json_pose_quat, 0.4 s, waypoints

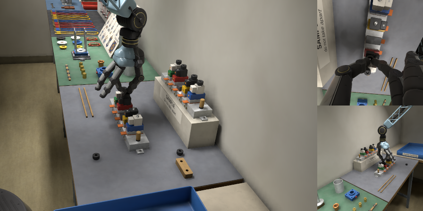R 628 -298 135, -2 0 -100, -96 29 2, 0, tips 0 -11 176, 30 106 171, 0 13 179, -30 108 169. Camera -73 -1199 681, 62 63 -47, 74 -66 9
{"arm": {"position": [0.628, -0.298, 0.135], "rotation": [0.006, 0.595, -0.803, -0.006], "gripper": 0.000, "thumb": [0.000, -0.011, 0.176], "index": [0.030, 0.106, 0.171], "middle": [0.000, 0.013, 0.179], "ring": [-0.030, 0.108, 0.169]}}

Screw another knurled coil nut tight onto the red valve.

{"arm": {"position": [0.629, -0.297, 0.125], "rotation": [0.005, 0.531, -0.848, -0.006], "thumb": [0.000, 0.012, 0.163], "index": [0.030, 0.108, 0.170], "middle": [0.000, -0.025, 0.157], "ring": [-0.030, 0.096, 0.176]}}
